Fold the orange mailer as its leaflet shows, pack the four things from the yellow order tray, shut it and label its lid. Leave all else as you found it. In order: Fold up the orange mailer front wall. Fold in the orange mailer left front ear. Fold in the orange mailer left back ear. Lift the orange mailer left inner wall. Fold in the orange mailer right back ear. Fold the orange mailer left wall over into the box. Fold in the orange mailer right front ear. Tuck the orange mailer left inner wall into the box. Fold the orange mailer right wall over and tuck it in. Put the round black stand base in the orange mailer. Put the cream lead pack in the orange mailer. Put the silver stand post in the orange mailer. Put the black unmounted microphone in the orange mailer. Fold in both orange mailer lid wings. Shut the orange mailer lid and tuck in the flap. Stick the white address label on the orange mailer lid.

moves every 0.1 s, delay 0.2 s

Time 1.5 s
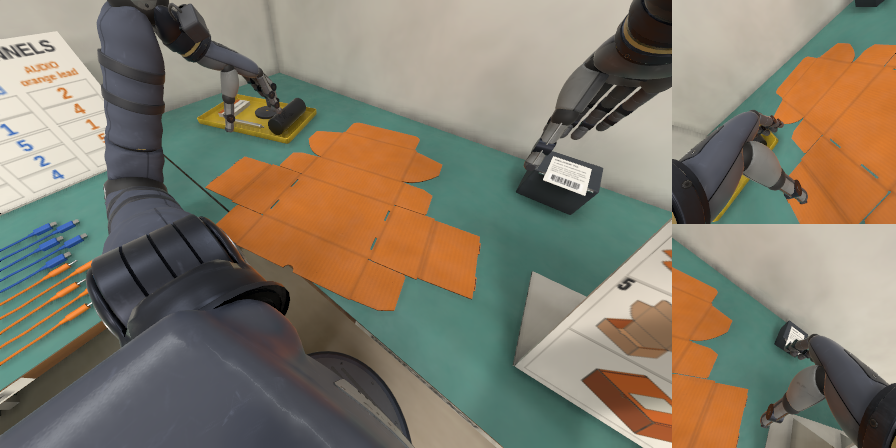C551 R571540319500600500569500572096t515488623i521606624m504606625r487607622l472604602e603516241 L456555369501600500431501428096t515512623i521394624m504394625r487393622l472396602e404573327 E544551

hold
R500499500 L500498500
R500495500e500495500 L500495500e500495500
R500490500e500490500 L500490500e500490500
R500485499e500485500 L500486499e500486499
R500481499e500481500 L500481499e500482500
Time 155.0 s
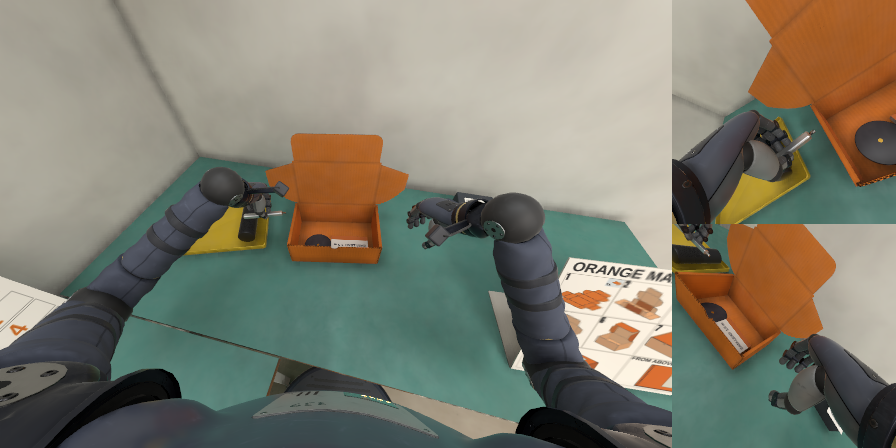C552 R549607328498600507468493594044t515517625i521576626m504577625r488577622l473579609e596615258 L455617353500600500503500400008t517460621i522437625m504437625r488438621l473439609e399602285 E505552

L552502497500502500500
L551503497500502500500e538505519
L551503497500502500500e538503517
L551503497e540502514
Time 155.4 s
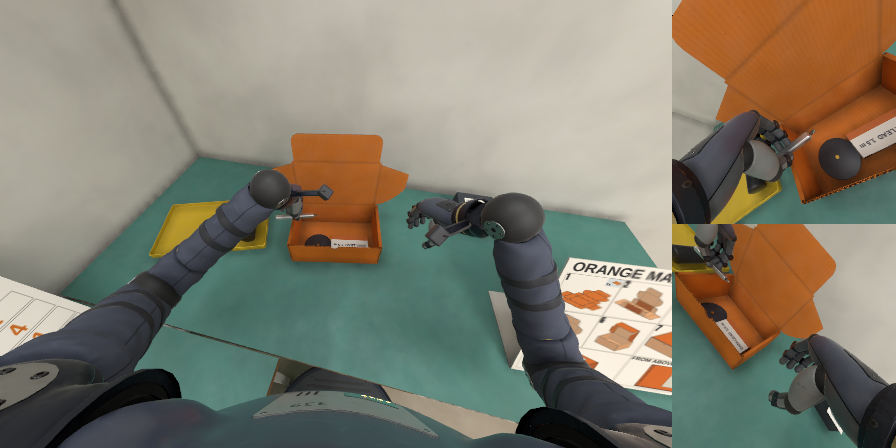C552 R549607328498600507468493594044t515517625i521576626m504577625r488577622l473579609e596615258 L478618352500600500500500400008t517460621i522437625m504437625r488438621l473439609e416605294 E505552

L551503497500502499500t500476489i499520493m500510496r500502500
L552503497e537495514
L548507498501502500500e531490514
L529522499t501474487i498518493r500504499e515499502
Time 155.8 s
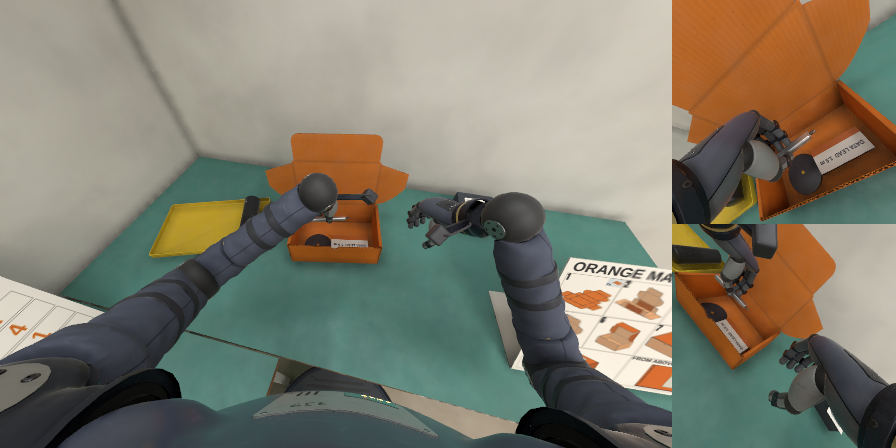C552 R549606328498600507468493594044t515517625i521576626m504577625r488577622l473579609e596615258 L501619351500600499497499400008t516460622i522437625m504437625r487437621l473439609e434605300 E505552

L509539499e500511490
L498547499e493516485
L497546500e493514485
L499535500
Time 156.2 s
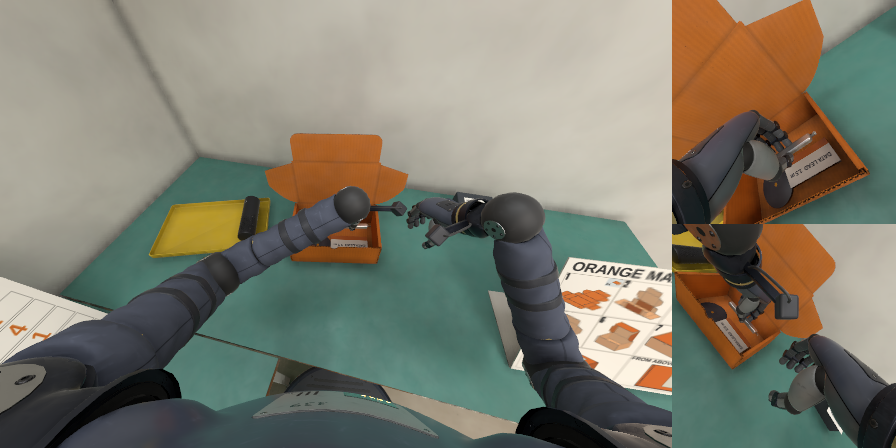C552 R549606328497600507468493594044t515517625i521576626m504577625r488577622l473579609e596615258 L511631350499600500496500400008t516461622i521438625m504438625r487438622l473439609e436607298 E505552

L500522499
L500510499
hold
hold
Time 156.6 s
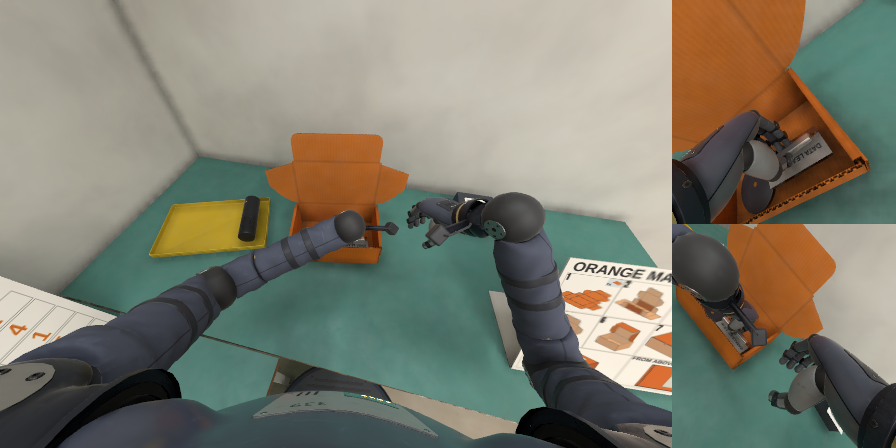C552 R549606328497600507468493594044t515517625i521576626m504577625r488577622l473579609e596615258 L511645350500600500496500400008t516461622i521438625m504438625r487438622l473439609e435610295 E505552

hold
L500500500
Lt500486494i499509497m500505498r500501500
Lt501500500i500501500m500501500r500500501
Lt500501500i500499500m500498500r500498500l500498500
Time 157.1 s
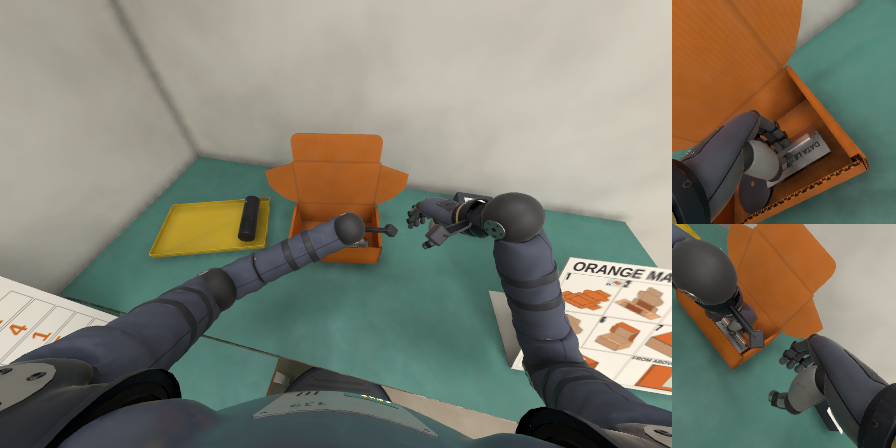C552 R549606328497600507468493594044t515517625i521576626m504577625r488577622l473579609e596615258 L511645350500600500496500400008t516461622i521438625m504438625r487438622l473439609e436610295 E505552

Lt500502500i500497500m500497500r500497500l500497500
Lt499502500i500497500m500496500r500496499l500496500
hold
Lt500503500m501500500r500498500l500498500
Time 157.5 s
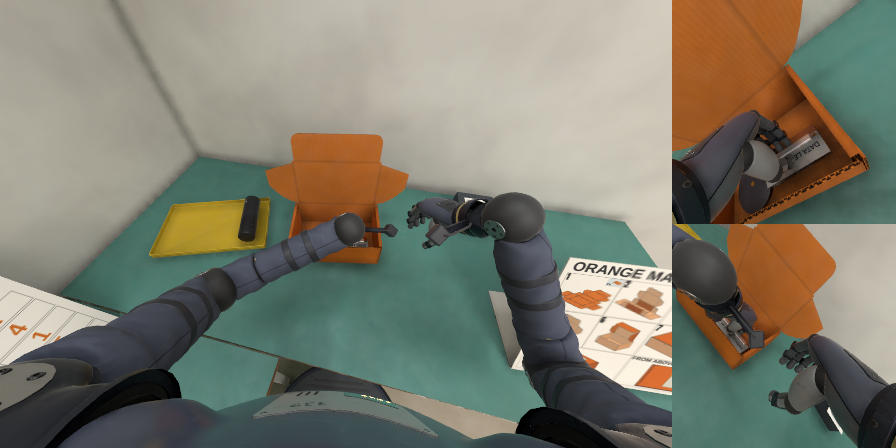C552 R549606328497600507468493594044t515517625i521576626m504577625r488577622l473579609e596615258 L511645350500600500496500400014t516464622i521435625m504435625r487435622l473437609e436611295 E505552

Lt500505501m500501500l500495500
L500488500t500506501
L500468500t500505501m500499500
L501454500t500504501
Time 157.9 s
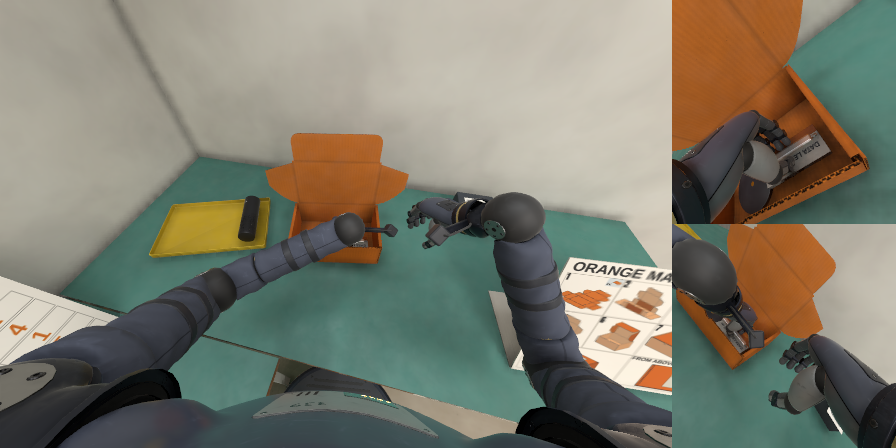C552 R549606328497600507468493594044t515517625i521576626m504577625r488577622l473579609e596615258 L511643350500600500496500400020t515469623i521434625m504435625r487433622l473432609e436610295 E505552

L501450500e506483517
L491460501500504501500t500510501i500492500m500491501r500491500l499492500e493484514
L475478502501512502500t500517500i500483500m500484500r501488500l499483500
L463491503501517502500t500524500i500476500m500478500r501482501l499478498
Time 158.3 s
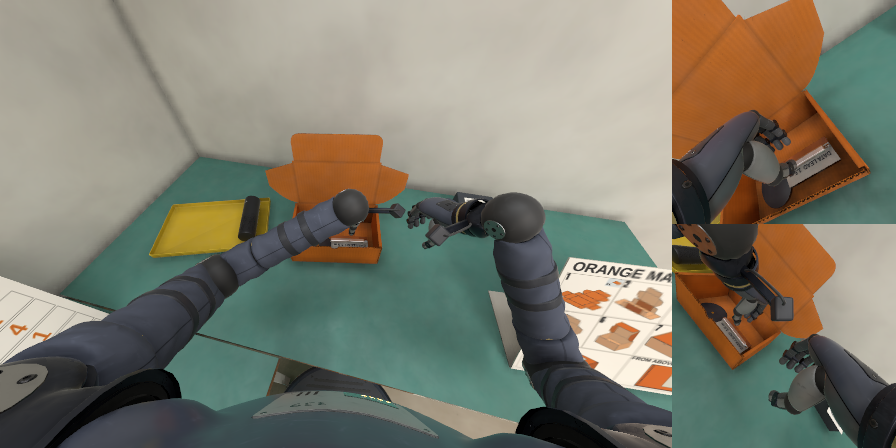C552 R549607328497600507468493594044t515517625i521576626m504577625r488577622l473579609e595615258 L510624350500600501493501400027t515474624i521432625m504432625r487431622l473429610e435604301 E505552

L459495504501518502500t500519500i500482500m500482500r500485500l500484498
L460495504501519502500r500486499
L461494504502519502500r500492499l500497499
L462494504502519501500
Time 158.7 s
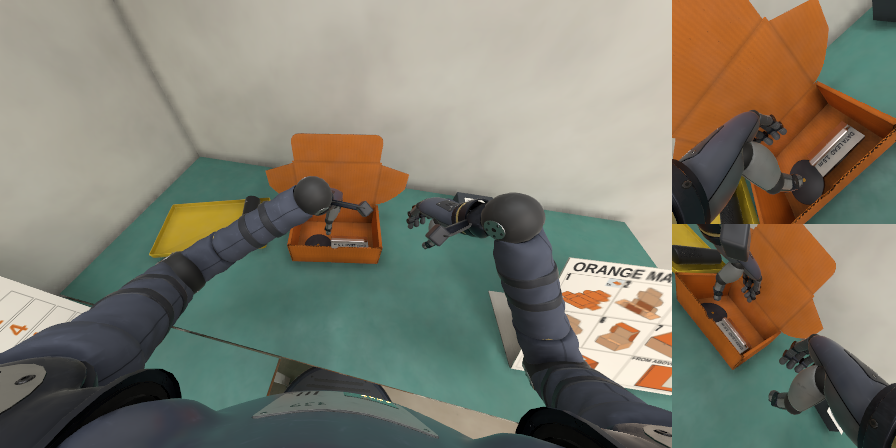C552 R549607328497600507468493594044t515517625i521576626m504577625r488577622l473579609e596615258 L493620352497600504467502406074t515498625i521409626m504409625r488411622l472406608e416601298 E505552

L461495504501518501500
L460496506501518502500
L461497508502519502500
L461498509502519502500
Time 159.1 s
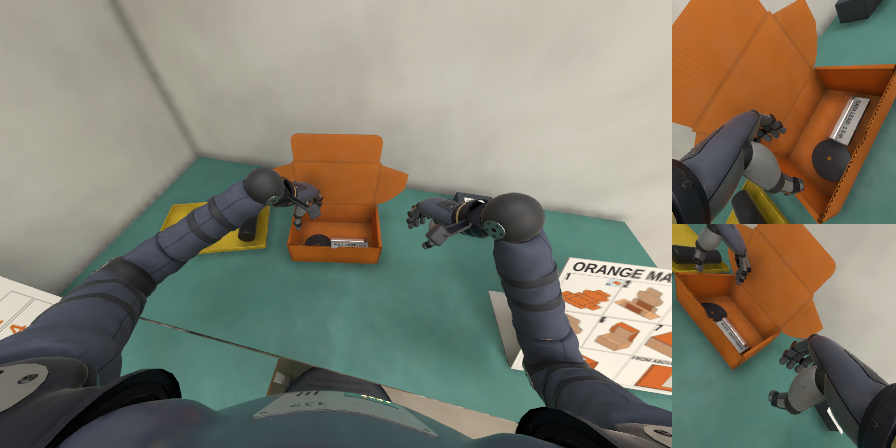C552 R549607328497600507468493594044t515517625i521576626m504577625r488577622l473579609e596615258 L476618355495600508441504419076t515499625i521408626m504408625r488407621l472407608e397594292 E505552

L461499511501518502500
L461500513501518502500
L461501515502519502500
L461502516502519502500
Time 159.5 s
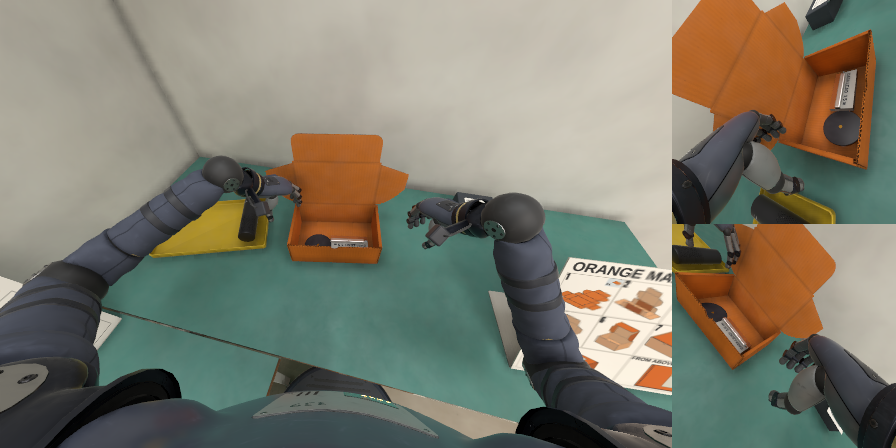C552 R549607328497600507468493594044t515517625i521576626m504577625r488577622l473579609e596615258 L458618360495599512421503439076t515499625i521408626m504408625r488407621l472407608e385586286 E505552

L461502517502519502500
L461502517502519502500
L461503517502519502500
L462503517502519502500
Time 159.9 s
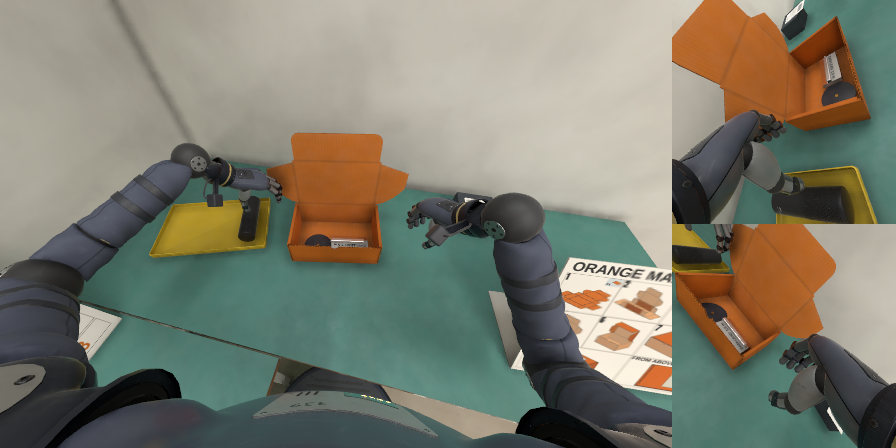C552 R549607328497600507468493594044t515517625i521576626m504577625r488577622l473579609e596615258 L441619367496599517407502464076t515499625i521408626m504408625r488407621l473408608e382582285 E505552

L462502517502519502500
L471502512502514502500
L487501505501507501500
L497500501
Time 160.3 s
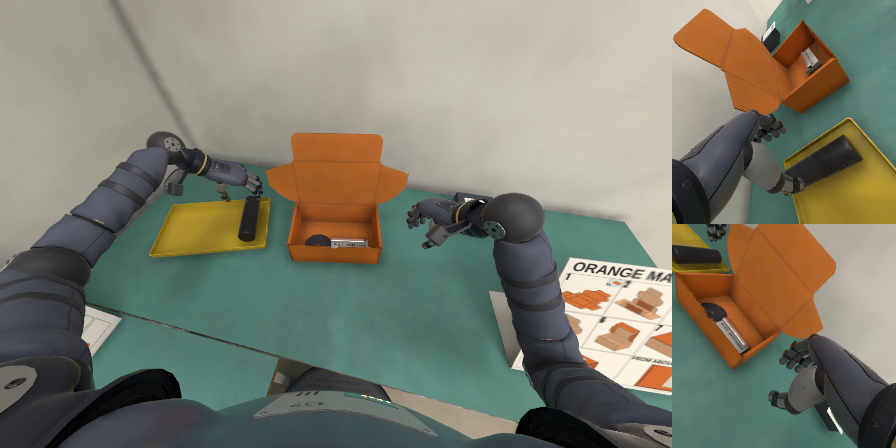C552 R549607328497600507468493594044t515517625i521576626m504577625r488577622l473579609e596615258 L426620374499598520401501489076t515499625i521408626m504408625r488407621l473408608e385580289 E505552

hold
hold
L500522502
L499543503
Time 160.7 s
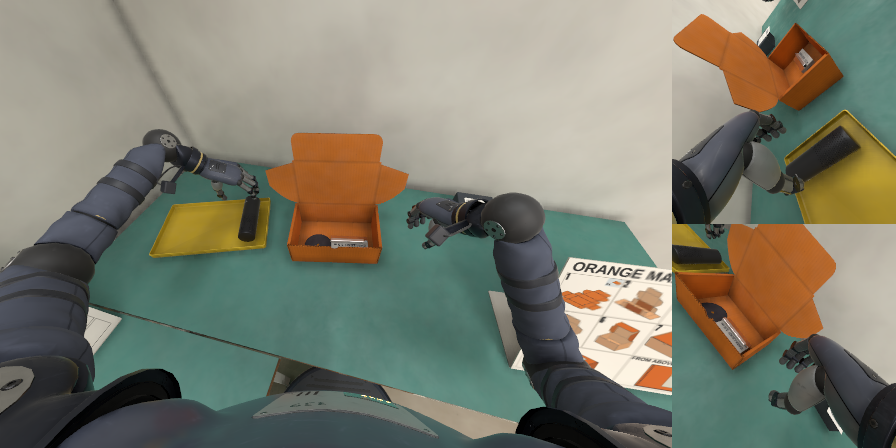C552 R549607328497600507468493594044t515517625i521576626m504577625r488577622l473579609e596615258 L425620375499598520400500491076t515499625i521408626m504408625r488407621l473408608e385580290 E505552

L499552503e509516500
L499549502t500497500i500503500m500504500r500504500l500503501e509514500
L500537500t500496500i500504500m500505500r500505500
L501524499t500496500i500504500
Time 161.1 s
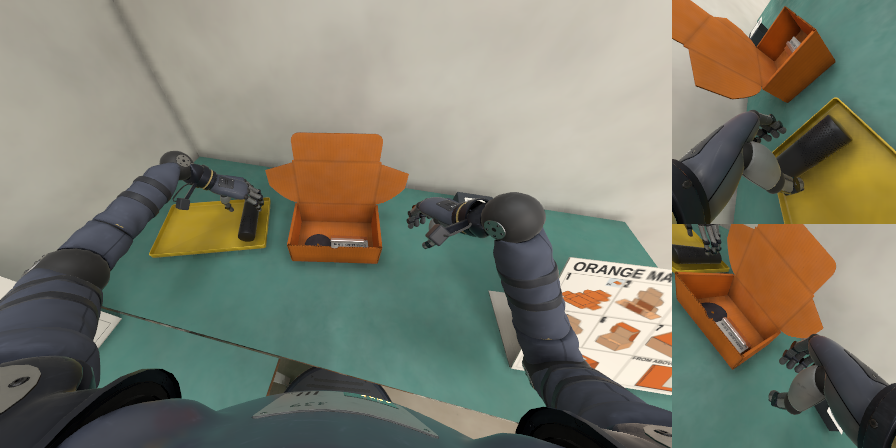C552 R549606328498600507468493594044t515517625i521576626m504577625r488577622l473579609e596615258 L425640376499598520400500491075t515499625i521409626m504408625r488408621l473409608e389586290 E505552

L500511499i500501500m500501500
L500503500t500490500i500505500m500503500
L500500500t500498500i500501500m500501500
Lt500491500i500505500m500504500r500506500l499504500
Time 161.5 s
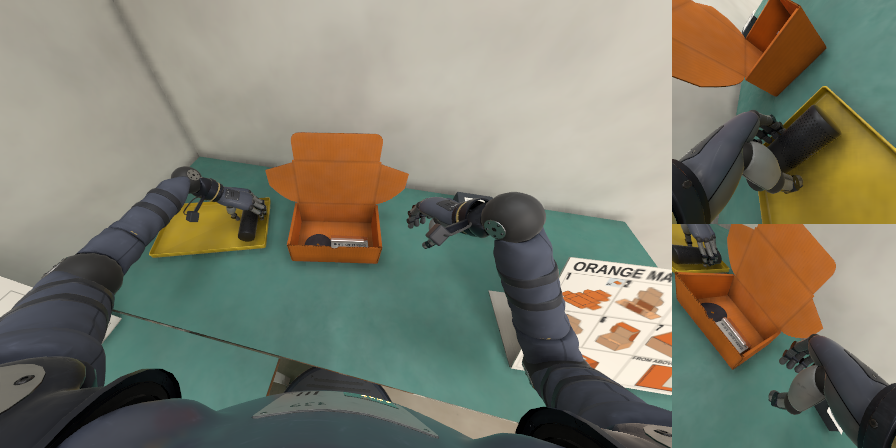C552 R549606328497600507468493594044t515517625i521576626m504577625r488577622l473579609e596615258 L425647376498598520400500491066t515493625i521413626m504413625r488412621l473412610e391589290 E505552

Lt500496500i500505500m500507500r500508500l499504500
Lt500499500i500504500m500505500l499504499
Lt500486498i500507499m500505499r500505500l499502498
Lt502472494i500514498m500507498r500504500l500503498
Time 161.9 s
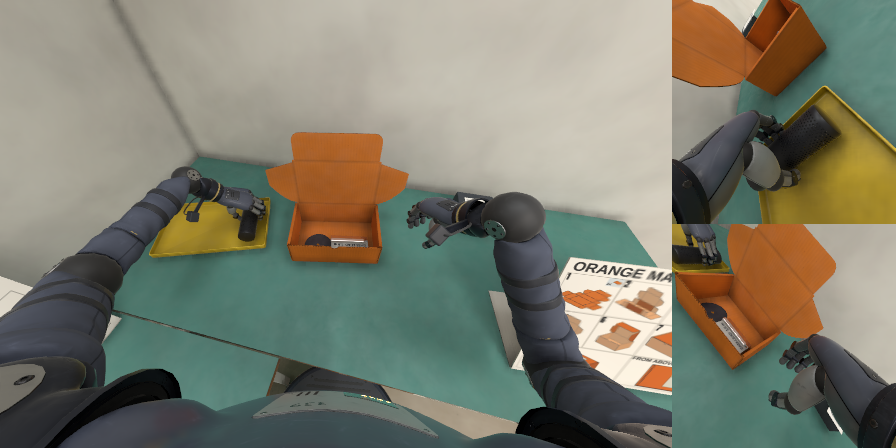C552 R549606328497600507468493594044t515517625i521576626m504577625r488577622l473579609e596615258 L425646376498598520400500491053t516487625i521419626m504419626r488419621l473418611e391589290 E505552

Lt503463490i499519497m500510498l500502499
Lt502466490m500510498r500506499
Lt502466489i499521496m500513497l500504500
L500498500t501468490i500521496
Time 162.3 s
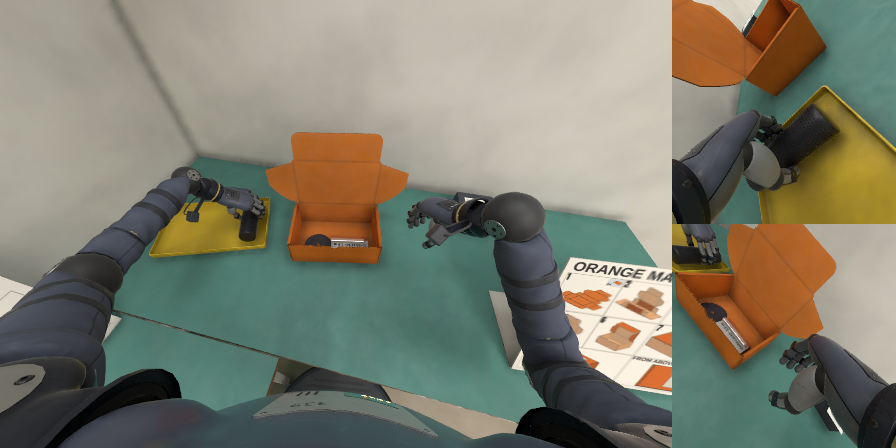C552 R549606328497600507468493594044t515517625i521576626m504577625r488577622l473579609e596615258 L425647376498598520400500491047t516482624i520420625m504420625r488420622l473421609e391589290 E505552

L500493500t501471492i500520497m500512498
L500483500t500473493i500518497m500511498r500505500
L500467500t499475494i500515498m500509498r500504500
L500452500t499478495i500513498m501508498
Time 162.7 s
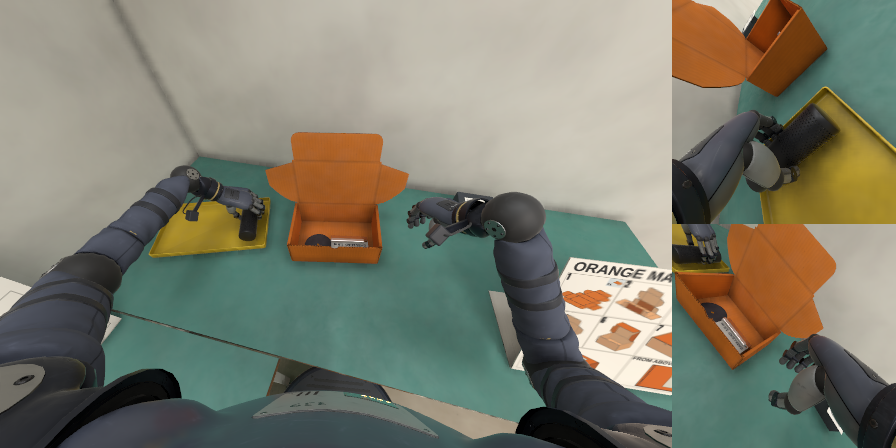C552 R549606328497600507468493594044t515517625i521576626m504577625r488577622l473579609e596615258 L425644376498598520400500491047t517482624i521421625m504421625r487421621l473425609e390588290 E505552

L501445500t498480496i500512499m501507499
L500449499t498482497i500511499
L500470499r501503500
L500490500m500506499
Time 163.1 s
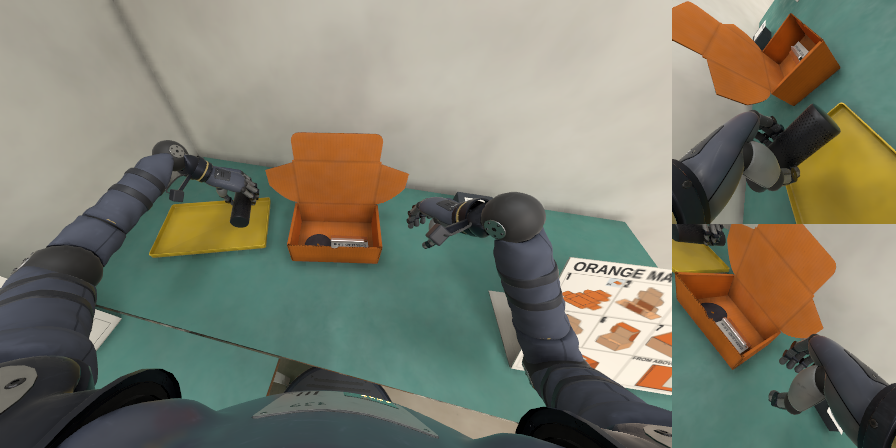C552 R549606328497600507468493594044t515517625i521576626m504577625r488577622l473579609e596615258 L425622376498598521400500491048t516483625i521421626m504421625r487421622l473425609e386580291 E505552

Lt500480496
hold
L501498497500499500500
L505489483501497500500t500479496m500507499
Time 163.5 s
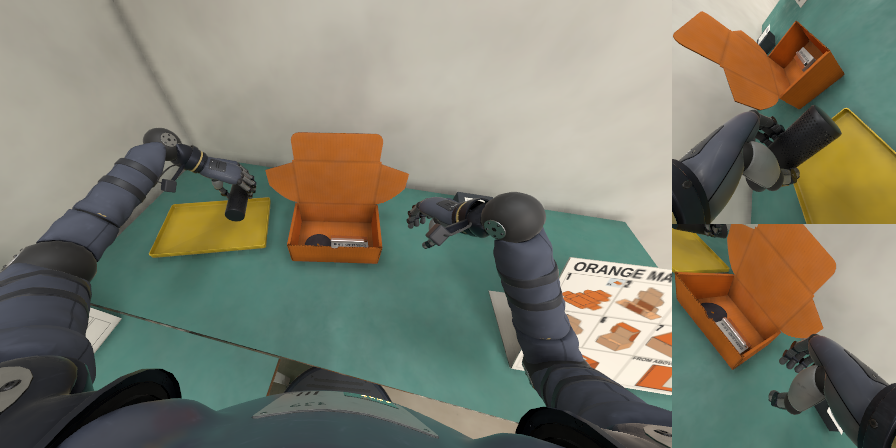C552 R549606328497600507468493594044t515517625i521576626m504577625r488577622l473579609e596615258 L425620376498598520400500491048t515484625i521422626m504421625r488421622l473425609e386580291 E505552

L510482470501494500500t500478495i500511498e475491473
L518485471501489499500
L526492480502484498500
L530497488502483498500t500478495m500507498r500504499
